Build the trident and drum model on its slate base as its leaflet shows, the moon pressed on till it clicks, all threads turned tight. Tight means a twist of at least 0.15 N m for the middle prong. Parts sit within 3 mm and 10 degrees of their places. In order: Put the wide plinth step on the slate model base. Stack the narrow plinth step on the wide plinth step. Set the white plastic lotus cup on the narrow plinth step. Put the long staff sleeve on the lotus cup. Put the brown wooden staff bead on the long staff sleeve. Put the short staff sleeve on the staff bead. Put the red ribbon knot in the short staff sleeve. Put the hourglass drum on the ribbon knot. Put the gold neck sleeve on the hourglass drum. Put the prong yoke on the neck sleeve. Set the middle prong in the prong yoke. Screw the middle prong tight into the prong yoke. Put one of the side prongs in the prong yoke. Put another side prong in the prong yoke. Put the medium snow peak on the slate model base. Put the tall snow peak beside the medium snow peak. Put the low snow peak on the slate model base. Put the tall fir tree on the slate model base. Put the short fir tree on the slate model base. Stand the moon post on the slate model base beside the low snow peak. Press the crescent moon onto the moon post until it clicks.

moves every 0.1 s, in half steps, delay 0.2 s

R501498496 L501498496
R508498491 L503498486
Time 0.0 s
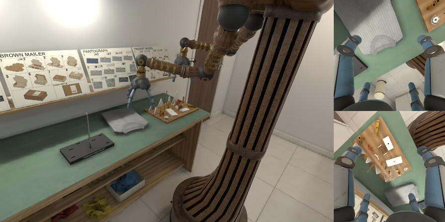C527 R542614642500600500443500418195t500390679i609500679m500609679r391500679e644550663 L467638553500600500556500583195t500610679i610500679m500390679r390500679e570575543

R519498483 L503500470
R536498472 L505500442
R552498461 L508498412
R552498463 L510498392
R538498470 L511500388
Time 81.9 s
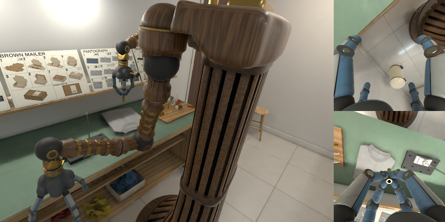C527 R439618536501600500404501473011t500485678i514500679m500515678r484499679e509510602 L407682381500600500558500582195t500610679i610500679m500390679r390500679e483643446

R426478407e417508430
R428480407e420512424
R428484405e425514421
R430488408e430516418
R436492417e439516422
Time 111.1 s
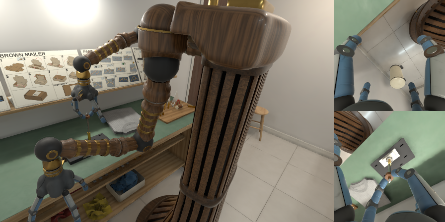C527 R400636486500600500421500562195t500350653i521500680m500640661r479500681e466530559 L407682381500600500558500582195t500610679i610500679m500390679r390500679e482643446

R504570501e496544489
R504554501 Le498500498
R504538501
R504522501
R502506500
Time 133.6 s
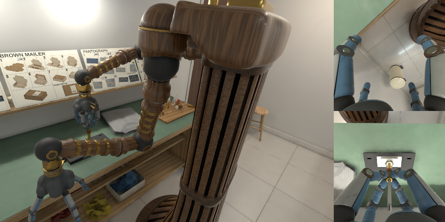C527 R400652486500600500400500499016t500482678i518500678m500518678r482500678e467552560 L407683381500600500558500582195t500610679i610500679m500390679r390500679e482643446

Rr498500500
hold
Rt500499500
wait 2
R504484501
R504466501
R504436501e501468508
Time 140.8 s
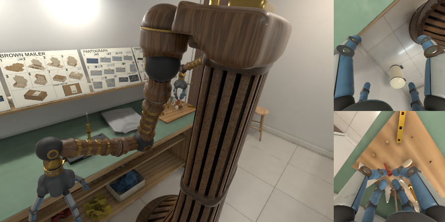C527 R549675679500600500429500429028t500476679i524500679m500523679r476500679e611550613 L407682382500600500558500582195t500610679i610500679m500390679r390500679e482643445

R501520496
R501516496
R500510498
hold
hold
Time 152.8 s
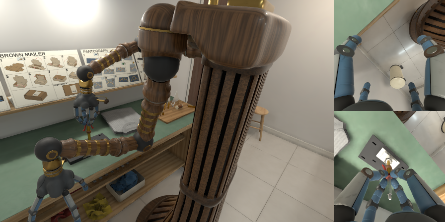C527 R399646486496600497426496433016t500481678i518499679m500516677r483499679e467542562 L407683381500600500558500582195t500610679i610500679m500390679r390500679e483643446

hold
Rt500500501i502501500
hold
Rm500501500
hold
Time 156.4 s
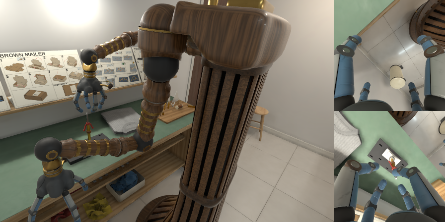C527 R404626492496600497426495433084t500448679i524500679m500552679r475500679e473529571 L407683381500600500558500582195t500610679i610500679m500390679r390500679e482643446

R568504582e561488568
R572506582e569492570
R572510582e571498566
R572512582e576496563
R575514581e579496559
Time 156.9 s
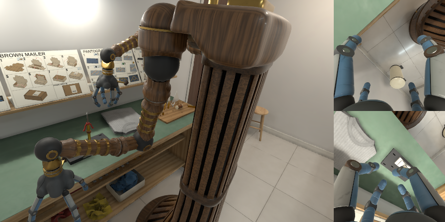C527 R423627516495600497426495433084t500448679i524500679m500552679r475500679e490526591 L407683381500600500558500582195t500610679i610500679m500390679r390500679e482643446

R577516581e580500553
R575514579e586498552
R575516579e587500547
R575518579e590500543
R575518579e591498537
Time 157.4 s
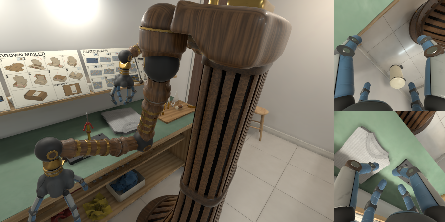C527 R442631539496600497426495433084t500448679i524500679m500552679r475500679e512525608 L407682381500600500558500582195t500610679i610500679m500390679r390500679e482643446

R575518579e590496531
R575518577e595498528
R573518577e595498524
R573520577502500498500e589496516
R573518577e589494512
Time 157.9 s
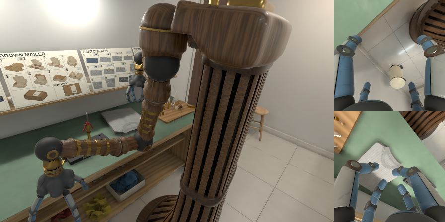C527 R462637561496600497426495433084t500448679i524500679m500552679r475500679e539523618 L407682382500600500558500582195t500610679i610500679m500390679r390500679e482643446

R575520577500498498500e592496509
R573518577e585494501
R575520577502500498500e586496500
R573518577502500498500e580494496
R573518577502498498500e576494494
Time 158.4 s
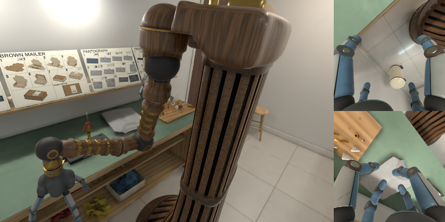C527 R482643582497600497426496432084t500448679i524500679m500552679r475500679e565522621 L407682382500600500558500582195t500610679i610500679m500390679r390500679e482643446

R574520575e575496489
R574520575e572498487
R574518575502500498500e566498486
R572518574502498498500e557498486
R571520576e554502485
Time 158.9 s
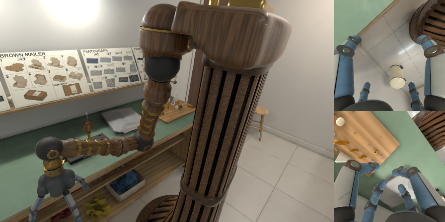C527 R500648602497600498427497432084t500448679i524500679m500552679r475500679e588520619 L407682382500600500558500582195t500610679i610500679m500390679r390500679e482643446

R573520577e550506485
R574522575502498498500e545510486
R574524573e545512486
R572526574502500498500e539516487
R572528574502500498500e535522488
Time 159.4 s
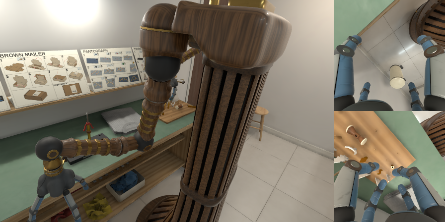C527 R522655626498600498428498430084t500448679i524500679m500552679r475500679e604521615 L407682382500600500558500582195t500610679i610500679m500390679r390500679e482643445

R570532572502498498500e528526491
R569536570e521530494
R563544565
R559550558502500498500
R545554545
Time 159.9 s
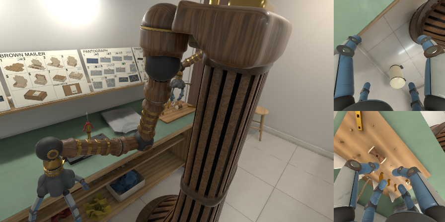C527 R541664646499600499429499429084t500448679i524500679m500552679r475500679e614527612 L407682382500600500558500582195t500610679i610500679m500390679r390500679e482643445

R531552532
R519540518e502546498
R511528508e512546492
R504514503e509532494
R502504500 Le502498502
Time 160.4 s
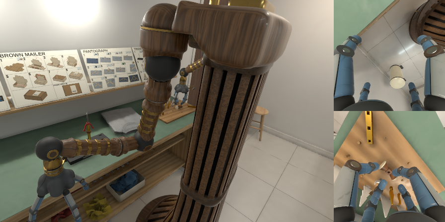C527 R550678656500600499429499429084t500448679i524500679m500552679r475500679e617540611 L407682382500600500558500582195t500610679i610500679m500390679r390500679e482643445

hold
hold
hold
hold
hold
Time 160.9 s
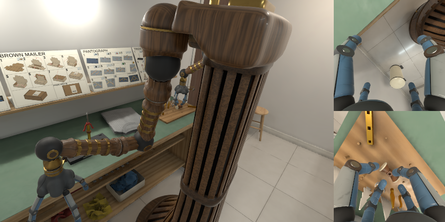C527 R551679657500600500429500429084t500448679i524500679m500552679r475500679e618544610 L407682382500600500558500582195t500610679i610500679m500390679r390500679e482643445

hold
R499498496
R499496494
hold
hold
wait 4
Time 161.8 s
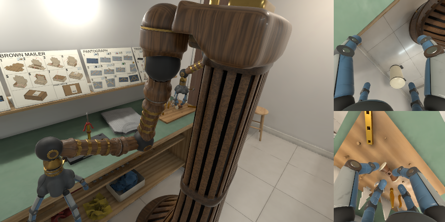C527 R551679657500600500429500429084t500448679i524500679m500552679r475500679e618544610 L407682382500600500558500582195t500610679i610500679m500390679r390500679e482643445

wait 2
R498508498
R498518498
R500530498500500498500
R500536498
R499530496
R500514498
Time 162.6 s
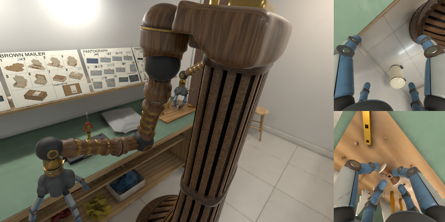C527 R550685657501600499429500429084t500448679i524500679m500552679r475500679e617547610 L407682382500600500558500582195t500610679i610500679m500390679r390500679e482643445

R500504498
hold
hold
hold
Rt500507500i497500500m500496501r503500500
hold
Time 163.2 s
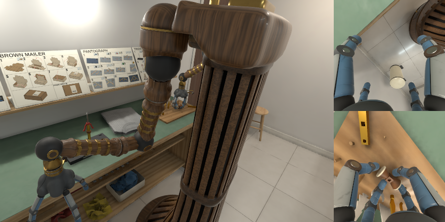C527 R550688657501600500429500429084t500448679i524500679m500552679r475500679e616551610 L407682382500600500558500582195t500610679i610500679m500390679r390500679e482643445

Rt500507500i497500500r503500500
Rt500504500i497500500m500495500r503500500
Ri497500500m500494499r503500500
Ri497500500r503500500
Ri497500500r503500500
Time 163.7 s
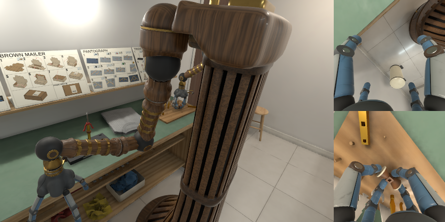C527 R550688657501600500429500429070t500457679i521500679m500547680r479500679e616551610 L407682382500600500558500582195t500610679i610500679m500390679r390500679e482643445

Rt500502499i497500500m499495499r503500500
Rt500503499i497500500m499494499r503500500
Rt500504498i497500500r503500500
Rt500505498i497500500m500494499r503499500
Rt500505498i497499500r503499500
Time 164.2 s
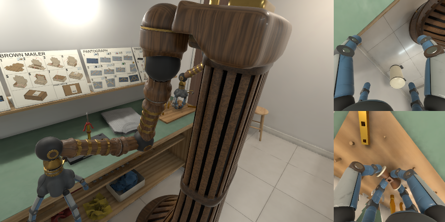C527 R550688657501600500429500429067t500457679i518500679m500543679r482500680e616551610 L407682382500600500558500582195t500610679i610500679m500390679r390500679e482643445

Rt500506498m500493498
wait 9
R501490496
R501480496
R500470498
R500464498
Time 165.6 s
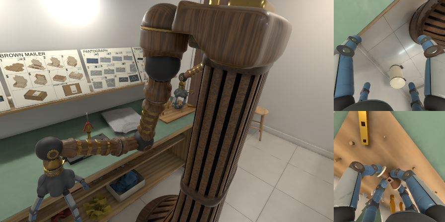C527 R550688656501600500429500429066t500458679i517500681m500543680r482500681e616551610 L407682382500600500558500582195t500610679i610500679m500390679r390500679e482643445

R500472498e497480504
R501484496
hold
hold
hold
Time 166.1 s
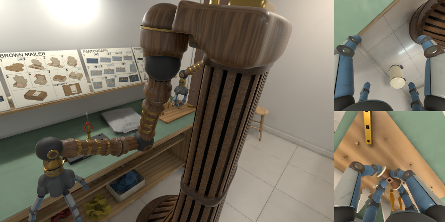C527 R550681656501600500429500429066t500458679i517500681m500543680r482500681e617545610 L407682382500600500558500582195t500610679i610500679m500390679r390500679e482643445

hold
R500496498
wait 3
R494486491
R486470479
R470454462
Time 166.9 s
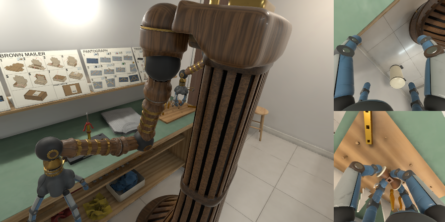C527 R550681656501600500429500429066t500458679i517500681m500543680r482500681e617545610 L407682382500600500558500582195t500610679i610500679m500390679r390500679e482643445

R455446445
R443444435e484458509 Le498500502
R436450427e473462513
R433458425e471472513 Le502500500
R433462423e467480514
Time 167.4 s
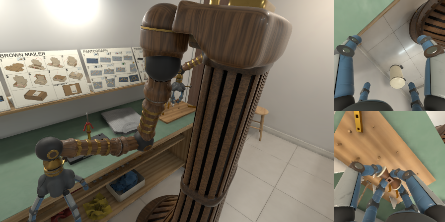C527 R539668644501600501429501430066t500458679i517500681m500543680r482500681e616536611 L407682382500600500558500582195t500610679i610500679m500390679r390500679e482643445

R433464421e467486514
R431462422e458488517
R431466422e454490518
R431468420500498502500e450494517
R431468420e448496517
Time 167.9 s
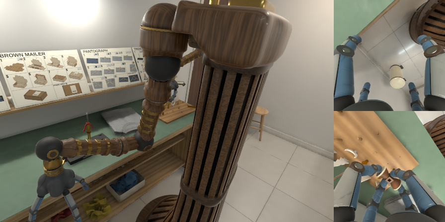C527 R520658623501600500429501430066t500458679i517500681m500543680r482500681e607530615 L407682382500600500558500582195t500610679i610500679m500390679r390500679e482643445

R431468420e442500518
R431470420e436500519
R431470420e428502517
R431470420e424500516
R432470418e420504514 Le500500500
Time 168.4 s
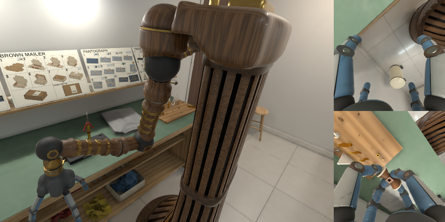C527 R502650602500600501429501429066t500458679i517500681m500543680r482500681e592528619 L407682382500600500558500582195t500610679i610500679m500390679r390500679e482643445

R431470420e417504511
R432472418e413506506 Le498504500
R431470420e410504504
R431472420498498500500e405504499
R429470420e403506494
